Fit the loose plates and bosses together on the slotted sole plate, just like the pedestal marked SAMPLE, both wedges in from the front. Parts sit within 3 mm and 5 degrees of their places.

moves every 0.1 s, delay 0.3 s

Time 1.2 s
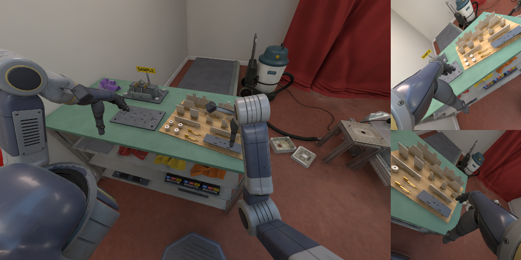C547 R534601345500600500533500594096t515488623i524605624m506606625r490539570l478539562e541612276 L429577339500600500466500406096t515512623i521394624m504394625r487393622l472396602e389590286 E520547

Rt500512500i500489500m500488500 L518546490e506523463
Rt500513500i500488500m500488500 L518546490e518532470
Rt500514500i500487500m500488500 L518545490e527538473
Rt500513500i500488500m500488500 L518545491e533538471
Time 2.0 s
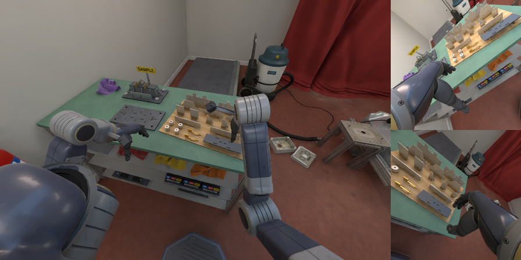C547 R534601345500600500533500594047t515516624i524576625m506580625r490540566l479539559e541612276 L441611333500600500466500406096t515512623i521394624m504394625r487393622l472396602e399611262 E520547

Rt500509498i500496499m500494498r500500498l500500499 L512537490e512497463
Rt500501500i500499500m500499500r501500500l500500501 L511537489e496486465
Rt500508499i500496499m500496499r500500499l500500499 L509541486e491481466
Rt500498501i500501501m500501501r500500501l500500501 L509545484e491480468
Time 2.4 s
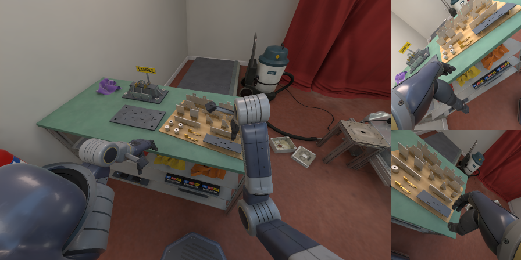C547 R534601345500600500533500594037t515520624i524572625m506572625r490540566l479539559e541612276 L448631329500600500467500406096t515512623i521394624m504394625r487393622l472396602e417621241 E520547

L508546482e493481473
L507546481e496483477
Ri500501500 L505545480e499485481
L503545479e500488484
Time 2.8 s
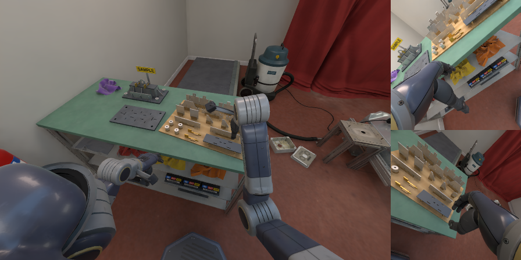C547 R534601345500600500533500594028t515526624i524569625m506569625r490540565l479539559e541612276 L451648325500600500466500406096t515512623i521394624m504394625r487393622l472396602e414614230 E520547

L501544477
L499543476
L497543476
L495543476
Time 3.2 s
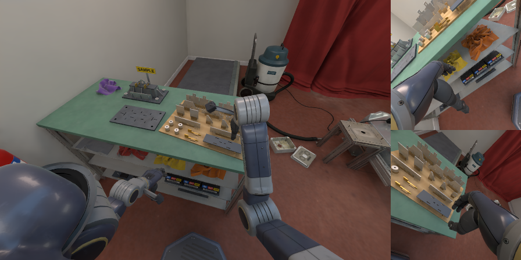C547 R534601345500600500533500594033t515523625i524571626m506571625r490540566l478539560e541612276 L453672315500600500466500406096t515512623i521394624m504394625r487393622l472396602e414607219 E520547

L493542474
L492541473
L491540472
L490539472
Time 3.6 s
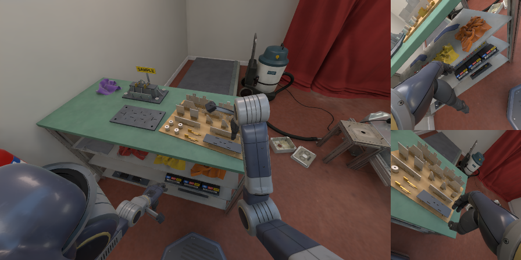C547 R534601345500600500533500594033t515523625i524571626m506571625r490540566l478539560e541612277 L451691305500600500466500406096t515512623i521394624m504394625r487393622l472396602e415605216 E520547

L490539472
L490539473
L489539473
L489540472
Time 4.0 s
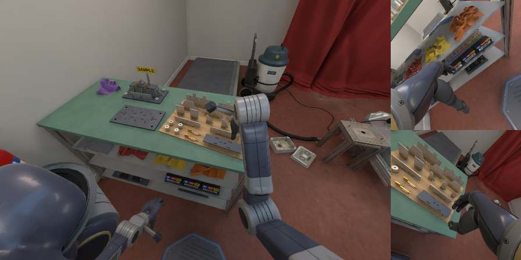C547 R534601345500600500533500594033t515523625i524571626m506571625r490540566l478539560e541612277 L447709292500600500467500406096t515512623i521394624m504394625r487393622l472396602e415605217 E520547

L489540472
L490539472
L490537473
L491534476
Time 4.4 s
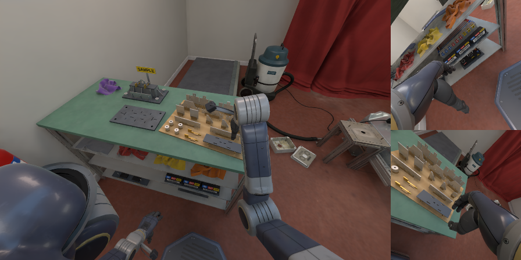C547 R534601345500600500533500594033t515523625i524571626m506571625r490540566l478539560e541612277 L442728280500600500467500406096t515512623i521394624m504394625r487393622l472396602e416611222 E520547

L494521484
L497507493
hold
hold
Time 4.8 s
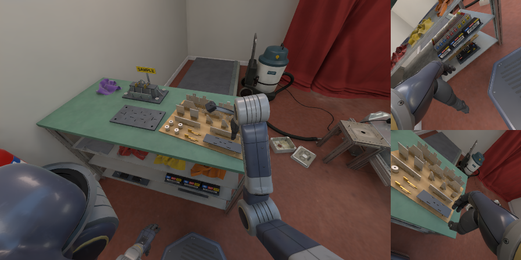C547 R534601345500600500533500594033t515523625i524571626m506571625r490540566l478539560e541612277 L438743270500600500466501406096t515512623i521394624m504394625r487393622l472396602e421618230 E520547

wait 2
R501499498
hold
R501499498
R501499498
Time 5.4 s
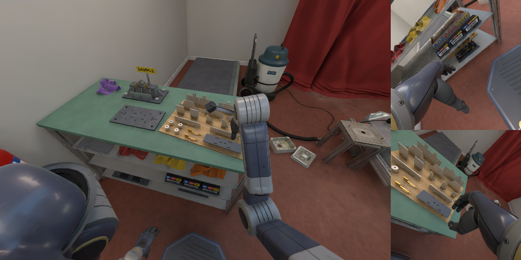C547 R534601345500600500533500594033t515523625i524571626m506571625r490540566l478539560e541612277 L437744269500600500467500406096t515512623i521394624m504394625r487393622l472396602e421618230 E520547

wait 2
B501501501
B504506504
B508513509
B513521515
B518529520
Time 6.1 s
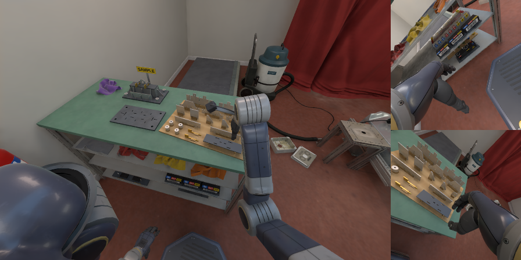C547 R534601345500600500533500594033t515523625i524571626m506571625r490540566l478539560e540612277 L437744270500600500467500406096t515512623i521394624m504394625r487393622l472396602e420618231 E520547

B522536524
B525542528
B528547532
B530551536
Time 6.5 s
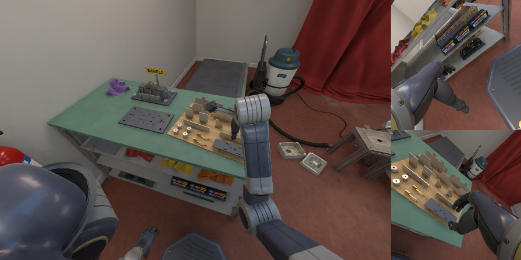C547 R534601345500600500533500594033t515523625i524571626m506571625r490540566l478539560e540612277 L437744269500600500467500406096t515512623i521394624m504394625r487393622l472396602e420618231 E520547

B532555538
B533557539
B534558539
B534558539
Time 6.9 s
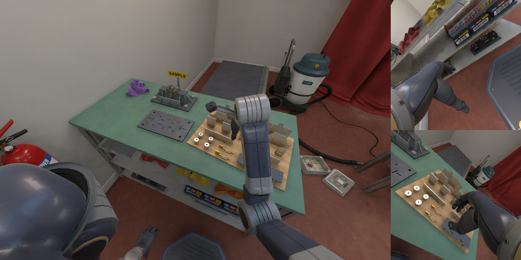C547 R534601345500600500533500594033t515523625i524571626m506571625r490540566l478539560e543612273 L437744269500600500467500406096t515512623i521394624m504394625r487393622l472396602e422618229 E520547

B533556538
B531554537
B530550535
B527546532
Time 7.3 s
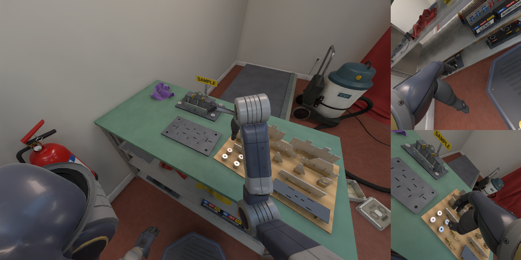C547 R535601345500600500533500594033t515523625i524571626m506571625r490540566l478539560e541612276 L437744269500600500467500406096t515512623i521394624m504394625r487393622l472396602e421618230 E520547

B524541528
B521534524
B517527519
B512520514
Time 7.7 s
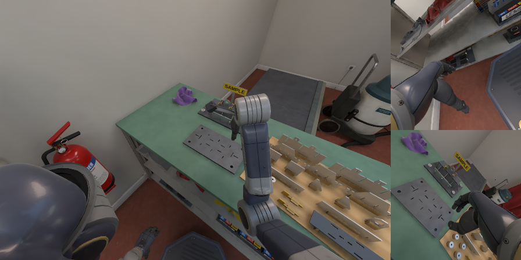C547 R535601344500600500533500594033t515523625i524571626m506571625r490540566l478539560e541612276 L438744268500600500467500406096t515512623i521394624m504394625r487393622l472396602e421618230 E520547

B508513508
hold
L501499499
hold
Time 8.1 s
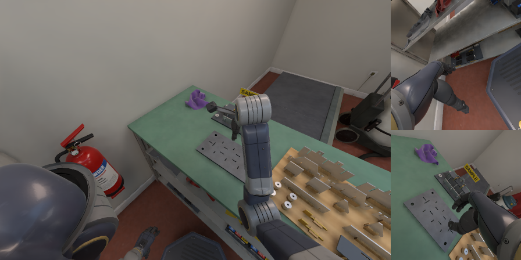C547 R535601344500600500533500594033t515523625i524571626m506571625r490540566l478539560e542612276 L438744268500600500467500406096t515512623i521394624m504394625r487393622l472396602e421618229 E520547

hold
hold
hold
hold
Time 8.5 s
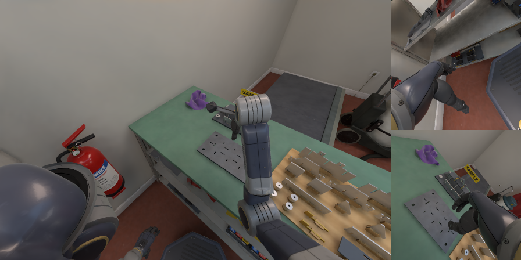C547 R535601345500600500533500594033t515523625i524571626m506571625r490540566l478539560e540612277 L437744269500600500467500406096t515512623i521394624m504394625r487393622l472396602e420618231 E520547

hold
hold
E492501
E469503
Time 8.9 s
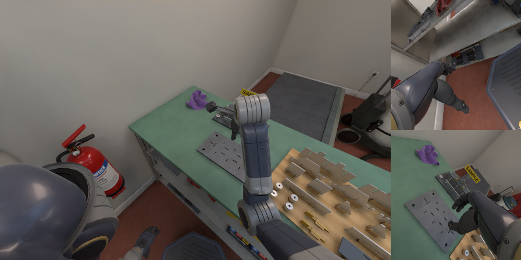C547 R535601345500600500533500594033t515523625i524571626m506571625r490540566l478539560e541612276 L438744269500600500467500406096t515512623i521394624m504394625r487393622l472396602e421618230 E520547

E436507
E404510
E382513
E375513
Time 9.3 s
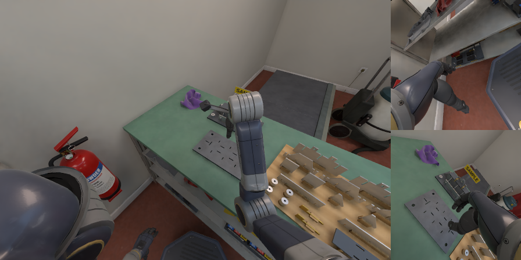C548 R521601349500600500522500598033t515523625i524571626m506571625r490540566l478539560e535612282 L434744262500600500478500403096t515512623i521394624m504394625r487393622l472396602e421618222 E513548

E384512
E409510
E445506
hold
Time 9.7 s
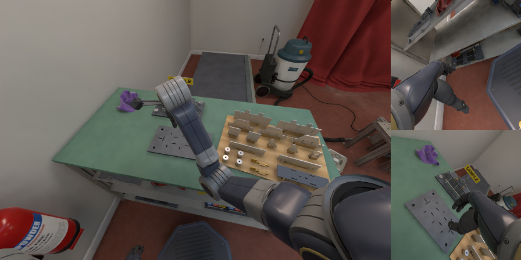C551 R460600347500600500471500596033t515523625i524571626m506571625r490540566l478539560e506611296 L427743228500600500529500404096t515512623i521394624m504394625r487393622l472396602e437617187 E483551

hold
hold
hold
hold
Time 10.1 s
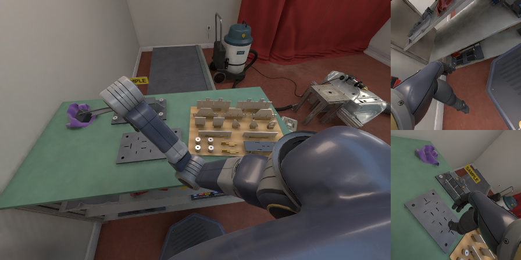C552 R439600338500600500453500588033t515523625i524571626m506571625r490540566l478539560e494610297 L429742215500600500547500412096t515512623i521394624m504394625r487393622l472396602e447617177 E472552

hold
R515509503500497500500
R528520507500493500500
R536525509500491501500
R538525510500491501500
R538526509500491500500
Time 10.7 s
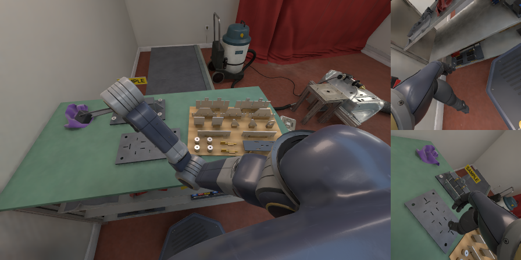C552 R443603339501600500450500586033t515523625i524571626m506571625r490540566l478539560e499615296 L430742215500600500547500412096t515512623i521394624m504394625r487393622l472396602e447617177 E472552

R537526509500490500500
R537526509500490500500
R537527509500491500500
R537527509500491500500
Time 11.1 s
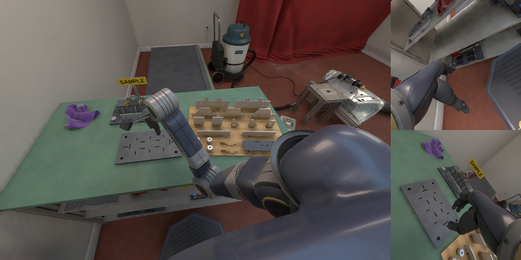C552 R457613343500600500439500579033t515523625i524571626m506571625r490540566l478539560e510622292 L429742215500600500547500412096t515512623i521394624m504394625r487393622l472396602e447617176 E472552

R537526509500491500500
R537526509500491500500
R536527509500490500500
R535525509500491500500
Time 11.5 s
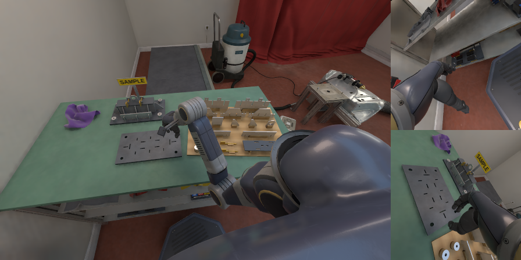C552 R475627348500600500427500568033t515523625i524571626m506571625r490540566l478539560e526628284 L429742215500600500547500412096t515512623i521394624m504394625r487393622l472396602e447617177 E472552

R533523508500492500500
R528520507500493500500
R521516505500494499500
R511508502
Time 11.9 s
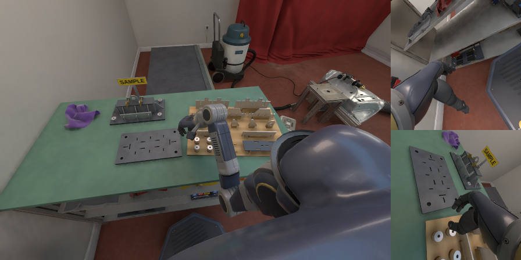C552 R491638352499600500418500557033t515523625i524571626m506571625r490540566l478539560e531630279 L429742215500600500547500412096t515512623i521394624m504394625r487393622l472396602e447617177 E472552

hold
R501499499500500500500
hold
R500500500
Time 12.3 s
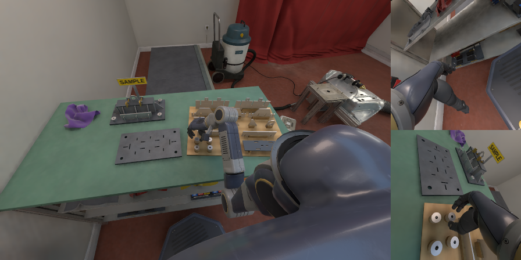C552 R498644354500600500414500551033t515523625i524571626m506571625r490540566l478539560e531630278 L429742215500600500547500412096t515512623i521394624m504394625r487393622l472396602e446617177 E472552

R500505501
R500511502
R500512501
R500510500
R500506499
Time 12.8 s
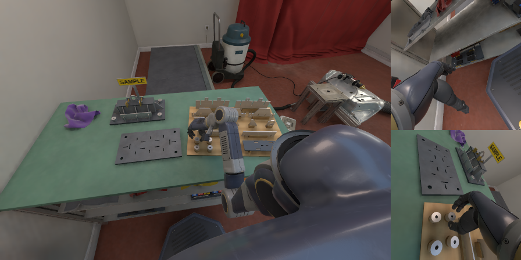C552 R498645354500600500414500551033t515523625i524571626m506571625r490540566l478539560e532630278 L429742215500600500547500412096t515512623i521394624m504394625r487393622l472396602e447617177 E472552

hold
hold
hold
hold
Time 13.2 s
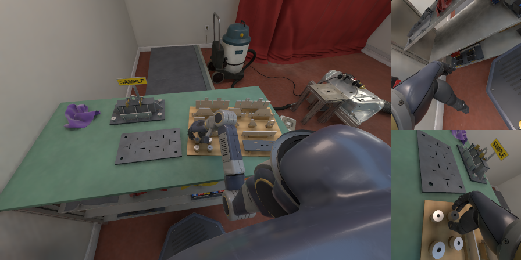C552 R498649355500600500414500551033t515523625i524571626m506571625r490540566l478539560e532630276 L429742215500600500547500412096t515512623i521394624m504394625r487393622l472396602e447617177 E472552

Rt500505500i500495500m500496500
Rt500506500i500494500m500495500
Ri500494500m500495500
Rt500505500i500494500m500495500
Rt500499500i500494500m500495500
Ri500498500m500495500
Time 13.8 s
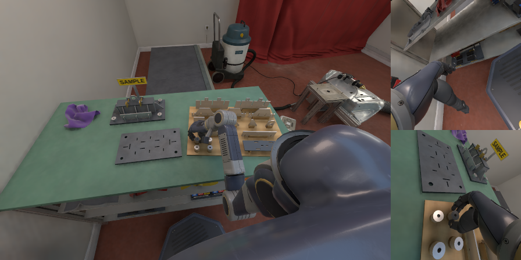C552 R498649355500600500414500551023t515528625i524565626m506566625r490540566l478539560e532630276 L429742215500600500547500412096t515512623i521394624m504394625r487393622l472396602e447617177 E472552

Rm500495500
Rm500495500
Rt500506499i500495499m500499499
Rt501512497i499493498m500497498r500500498l501500498
